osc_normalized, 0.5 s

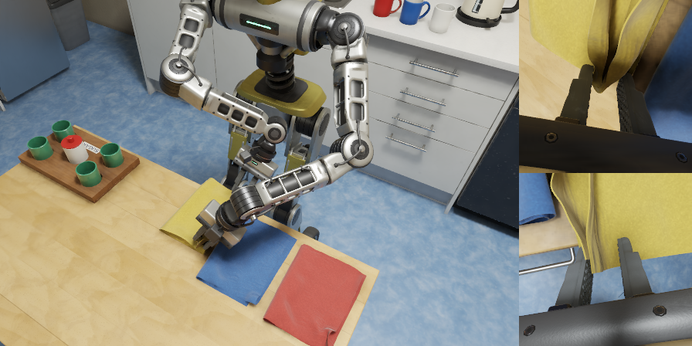R 358 89 834, 47 -24 -85, 0 -96 28, 25. L 550 96 836, 21 -52 -83, 0 85 -53, 25. Base. Camera 979 508 1691, -60 -34 -72, -51 86 1

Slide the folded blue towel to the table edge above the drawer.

[-0.001, 0.188, 0.144, -0.003, 0.007, 0.000, 0.55, -0.001, 0.188, 0.144, 0.004, -0.002, -0.001, 0.55, 0.000, 0.000, 0.000]
